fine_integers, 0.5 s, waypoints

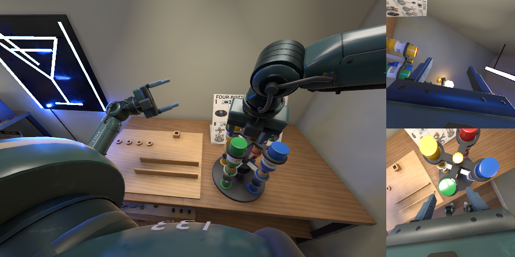R 409 45 345, 35 5 -93, 14 -99 0, 70. L 456 341 386, 68 -70 24, 0 32 95, 82. Base. Head 30 40. Camera 103 43 596, 66 38 -64, 50 -87 0
40877,4547,34503,-30608,-2105,-5651,7039,45600,34084,38581,11814,6451,4599,8193,0,0,0,5233,6993

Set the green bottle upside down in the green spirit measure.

35651,1974,36669,-30647,-2109,-5626,7039,45597,34043,38625,11816,6453,4604,8193,-4,-6,-1,5218,6988
